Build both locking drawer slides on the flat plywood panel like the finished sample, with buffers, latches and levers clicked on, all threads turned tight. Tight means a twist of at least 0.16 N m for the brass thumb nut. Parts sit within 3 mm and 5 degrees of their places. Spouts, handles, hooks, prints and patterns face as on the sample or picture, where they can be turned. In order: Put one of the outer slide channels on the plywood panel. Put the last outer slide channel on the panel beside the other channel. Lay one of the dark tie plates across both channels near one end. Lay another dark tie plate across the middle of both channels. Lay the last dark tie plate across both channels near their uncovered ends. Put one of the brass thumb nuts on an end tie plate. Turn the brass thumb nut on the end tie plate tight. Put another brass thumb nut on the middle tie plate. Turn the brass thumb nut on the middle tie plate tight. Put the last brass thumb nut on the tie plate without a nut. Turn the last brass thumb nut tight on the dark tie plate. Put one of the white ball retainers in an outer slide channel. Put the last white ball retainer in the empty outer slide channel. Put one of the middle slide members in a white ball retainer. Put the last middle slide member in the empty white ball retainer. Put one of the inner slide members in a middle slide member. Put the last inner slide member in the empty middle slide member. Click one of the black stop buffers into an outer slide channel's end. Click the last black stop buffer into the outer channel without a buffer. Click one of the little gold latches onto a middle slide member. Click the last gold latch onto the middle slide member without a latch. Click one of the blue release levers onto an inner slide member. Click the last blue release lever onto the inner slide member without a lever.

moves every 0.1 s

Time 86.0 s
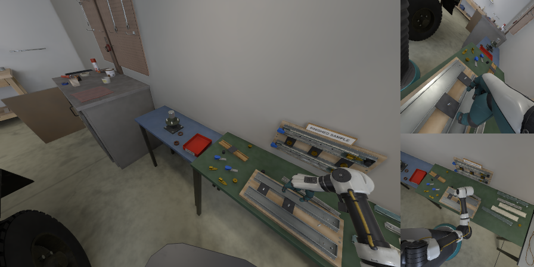C540 R604656324500600500420500560037t515511624i515582625m506544574r490540566l479539560e598620239

R508498553500532499500
R508498555500533499500
R507498550500530499500
R506498542501526499500
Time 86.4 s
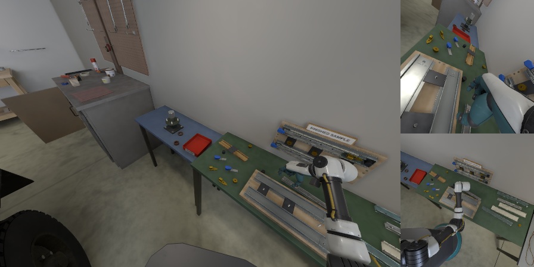C540 R607656342499600500448500585037t515511624i515582625m506544574r490540566l479539560e588622254

R504498529501519499500
R502498518501512499500
R501498508
hold
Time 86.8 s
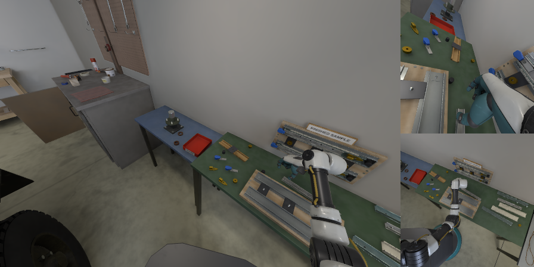C540 R609656353500600500468500595037t515511624i515582625m506544574r490540566l479539560e583622261

hold
hold
B501500501
B505501509
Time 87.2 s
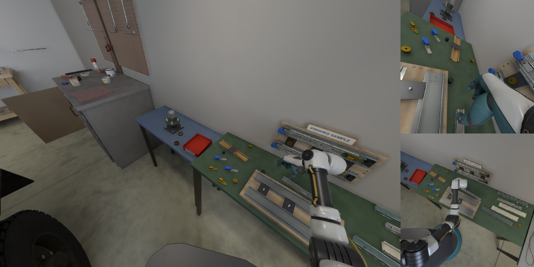C540 R609656353500600501469500595037t515511624i515582625m506544574r490540566l479539560e583622261

B513504525
B523507542
B531510556
B535511563
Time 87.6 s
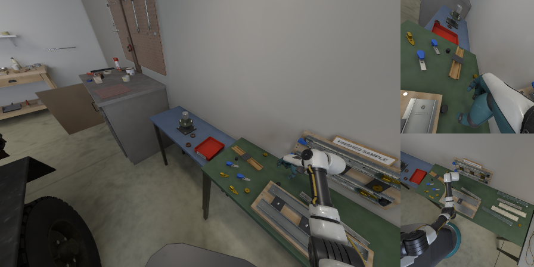C540 R609656354500600501469499595037t515511624i515582625m506544574r490540566l479539560e583622259

B537511566
B535511564
B530510556
B523507543
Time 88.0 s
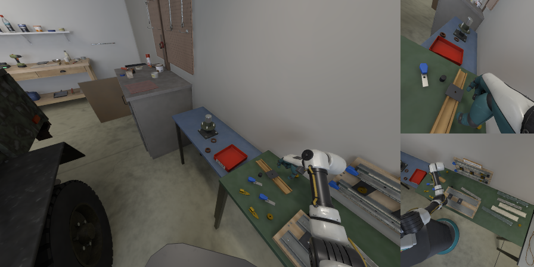C540 R609656352500600500469500595037t515511624i515582625m506544574r490540566l479539560e583622256

B515504527
hold
hold
hold
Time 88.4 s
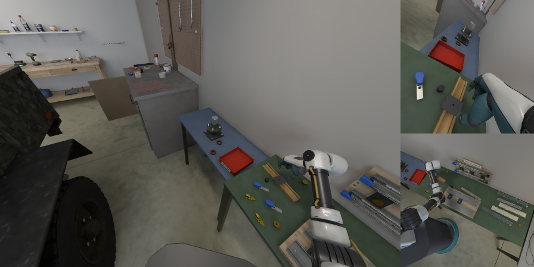C540 R609656352500600501469500595037t515511624i515582625m506544574r490540566l479539560e584622260

hold
hold
hold
hold
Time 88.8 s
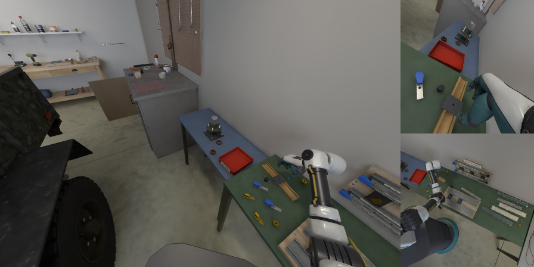C540 R609656353500600500469500595037t515511624i515582625m506544574r490540566l479539560e583622261

hold
hold
hold
hold
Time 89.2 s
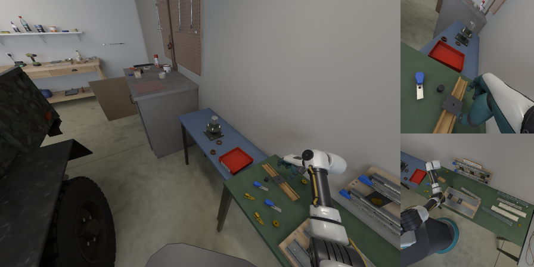C540 R609656353500600501469500595037t515511624i515582625m506544574r490540566l479539560e583622261

R499506499
R499514499499501500500
R499525498
R499531499
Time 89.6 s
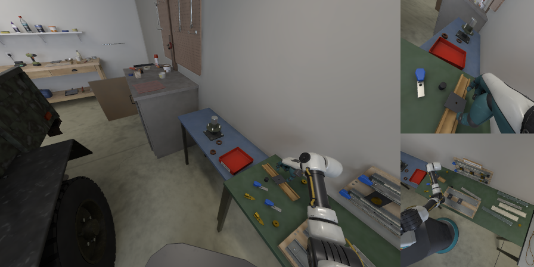C540 R609663353500600499470501595037t515511624i515582625m506544574r490540566l479539560e582622261

R498532499
R498526499
R499517499
R499510499
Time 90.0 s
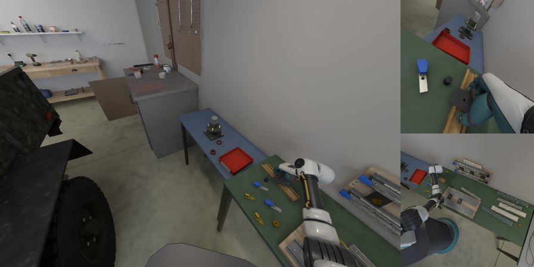C540 R609673353500600499470501595037t515511624i515582625m506544574r490540566l479539560e580623261

hold
hold
hold
R498498500t500505500i500495500
hold
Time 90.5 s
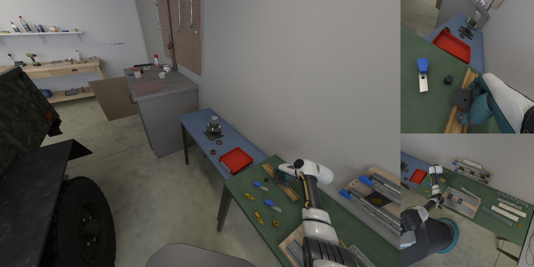C540 R609674353500600500470500595034t515513624i515580625m506544574r490540566l479539560e580623261

R498498500t500505500i500495500
Rt500504500i500495500
Rt500503500i500495500
Rt500504500i500495500
Rt500502500i500497500
Rt500508499i501492499m500500498r500500498l500500498
Rt501513498i502487498m500500497r500500497
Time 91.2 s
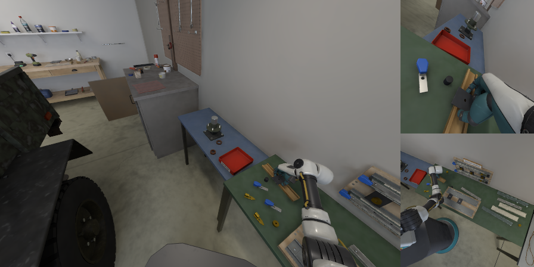C540 R609674353500600500470500595028t515517624i515575625m506544574r490540566l479539559e580623262

Rt501514498m500500497l501500497
Rt501515497i501485497m500500497r500500497
R499498499i501485497m500500497r500500497l501501497
R499492499m500500497
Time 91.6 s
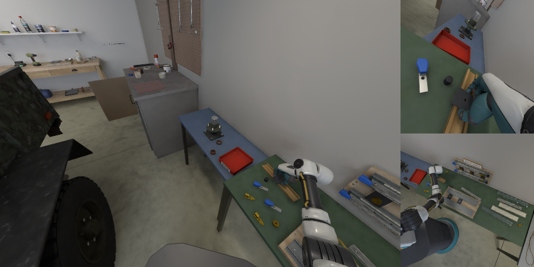C540 R609674353500600500470500595026t515518624i515574625m506544570r490540562l479539556e580623262

R500483498m500500497r500500497l500500498
R500469499t501515498m500500497l500500498
R498460498500499500500m500500497r500501497l500500498
R490460493500494500500
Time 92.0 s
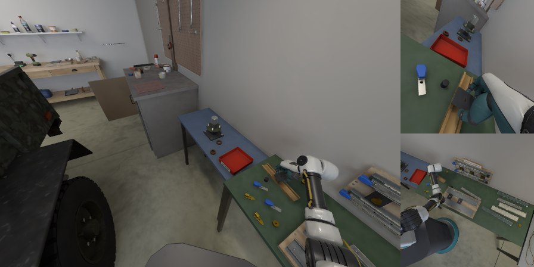C540 R609665353500600500469500595026t515518624i515574625m506544566r490540559l479540553e581623261

R481468487500488500500m500500497r500501498l500501498
R468481478500480500500
R460490472500474500500
R454497468500471501500m500501499r500501499l500501499
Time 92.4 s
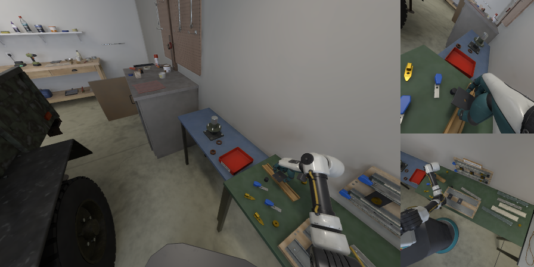C540 R599656345501600500448500585026t515518624i515574625m506544563r490541557l478541552e582625255

R453498467500470501500
R456499470500472501500
R463499474500476500500r499501499
R472499481500482501500
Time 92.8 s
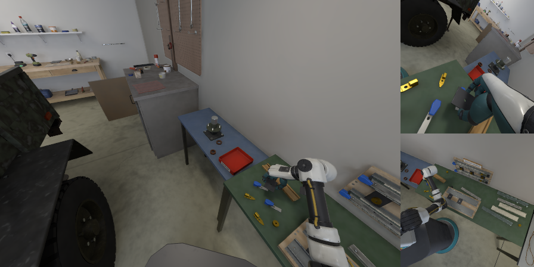C540 R584656335500600501423500564026t515518624i515574625m506545563r490542556l478542551e579630250

R482499488499489501500
R491499495499494500500
hold
hold
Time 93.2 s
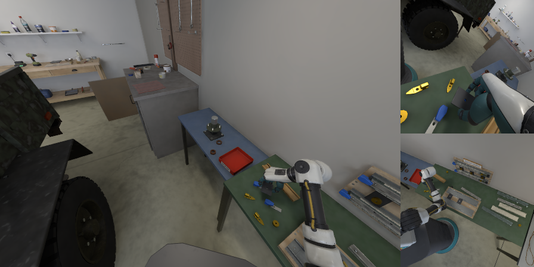C540 R578656331500600500415500552026t515518624i515574625m506545563r490543556l478542551e577631249

hold
hold
B499499498
B496496492
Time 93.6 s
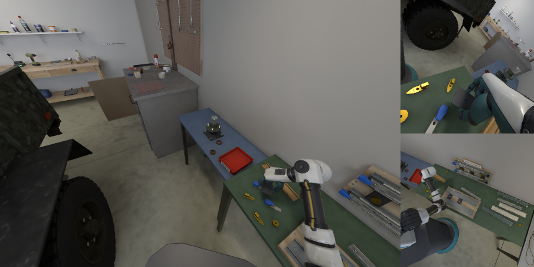C540 R578656331500600500415500552026t515518624i515574625m506545563r490543556l478542551e577631249

B491491483
B485485475
B480480466
R501497496501500501500 B476477459
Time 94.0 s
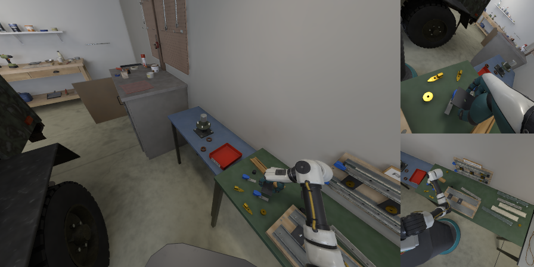C540 R579656330500600500415500552026t515518624i515574625m506545563r490543556l478542551e577630250

B472474453
B470472449
B468470446
B467469444
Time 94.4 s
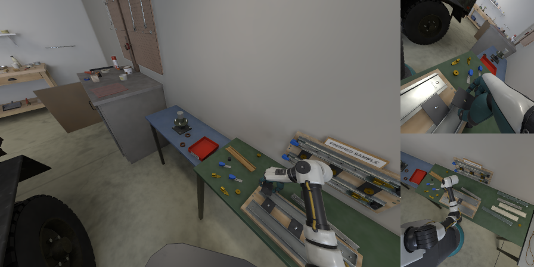C540 R578656330500600500415500552026t515518624i515574625m506545563r490543556l478542551e578630248

B467469443
B467470444
B469471447
B471473451
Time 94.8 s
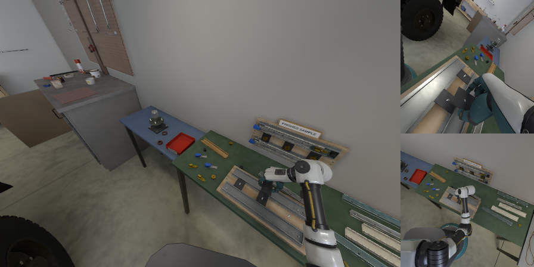C540 R578656331499600500415499552026t515518624i515574625m506545563r490543556l478542551e575631253

B475476456
B478479462
B483484470
B487488479
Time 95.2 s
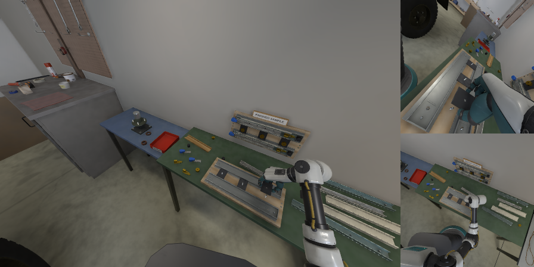C540 R578656331499600501415499552026t515518624i515574625m506545563r490543556l478542551e576631252

B493493487
hold
hold
hold
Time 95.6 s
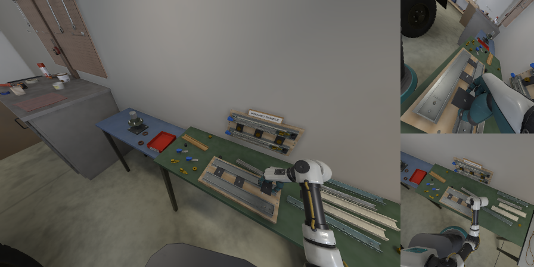C540 R578656331500600500415499552026t515518624i515574625m506545563r490543556l478542551e577631249

hold
hold
hold
hold
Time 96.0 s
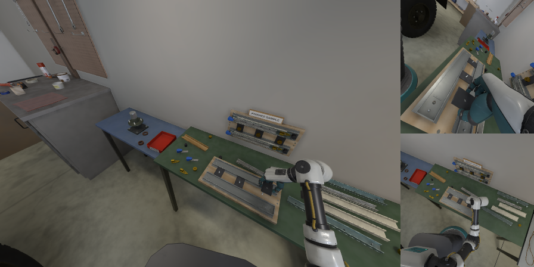C540 R578656331500600500415499552026t515518624i515574625m506545563r490543556l478542551e578630249

hold
hold
R497505501
R495513502
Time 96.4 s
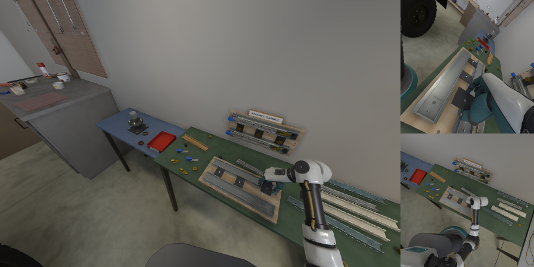C540 R578658331500600500415499552026t515518624i515574625m506545563r490543556l478542551e577631249

R496520501
R498521500500500499500
R499516499
R498510500
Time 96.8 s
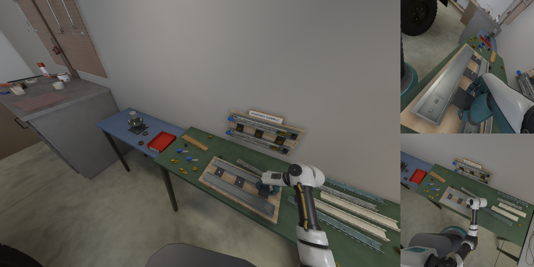C540 R578665331500600500415500552026t515518624i515574625m506545563r490543556l478542551e574632249

hold
R499500499
hold
hold
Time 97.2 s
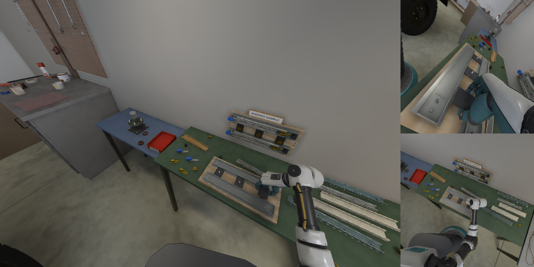C540 R577666331500600500415500552026t515518624i515574625m506545563r490543556l478542551e574632249

hold
R499498500500501500500
R500499500500502500500
R500501499
R499503499500501500500
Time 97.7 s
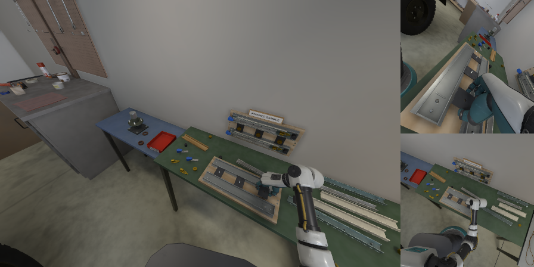C540 R578667331500600500415500553026t515518624i515574625m506545563r490543556l478542551e574632248

R499506499
R498507500
R499507499
R499505499
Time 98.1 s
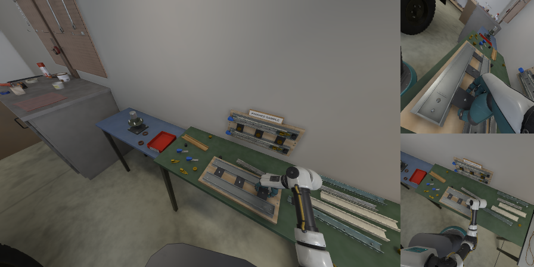C540 R578670331500600500416500554026t515518624i515574625m506545563r490543556l478542551e573633248

R499503499
hold
hold
Rt500511498i502489498
Rt500504500i501496500
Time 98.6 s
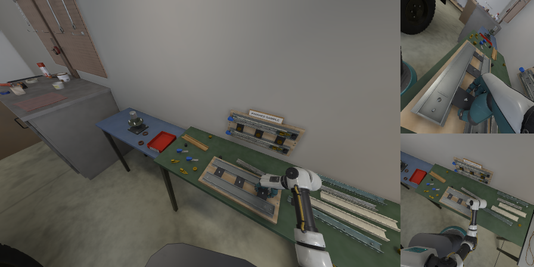C540 R578671331500600500416500554027t515518624i515574625m506545563r490543556l478542551e573633248

Rt500499500i500501500
Rt500497500i499503500
R499500500t500495500i499505500
Rt500495500i500506500m500499505r500500503l500499504
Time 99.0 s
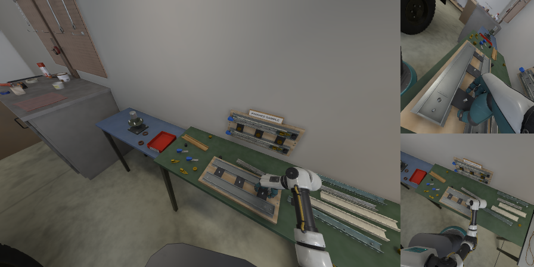C540 R578671331500600500416500554030t515516624i515577625m506545563r490543556l478542551e573633248

Ri500506500m500499506r500499504l500499503
Rt500497500m500500506r500498507l501498506
R499498500i500504500m500500506r500499504l501499503
R499491499m500500506r500501504l500500503
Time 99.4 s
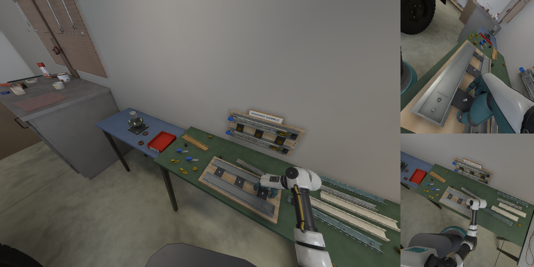C540 R578671331500600500416500554036t515512625i515582625m506544570r490541562l478540556e573633248

R499482499i500501500r500500502l500500502
R499471500t500501500i500498500r500500502
R499464500i500497500
R499468500r500500501l501500501
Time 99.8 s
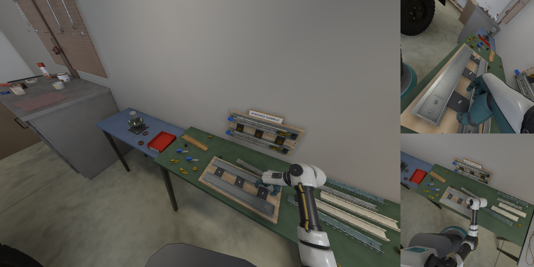C540 R578662331500600500416500554036t515512625i515582625m506544574r490541564l478540558e575632249

R499478500t500501500r500499501
R499489499
Rr500499501
hold
